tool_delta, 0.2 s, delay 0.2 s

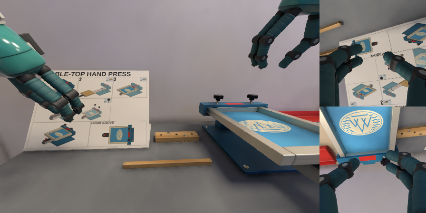R 277 -31 281, -2 94 34, -100 -2 0, 43, tips 0 -31 145, 12 30 146, -12 30 147. L -210 74 219, 9 88 46, -95 -7 31, 34, tips 0 26 145, 12 -25 146, -12 -25 146. Base. Camera 1070, 0 29 96, 100 0 0

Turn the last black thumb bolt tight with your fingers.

done
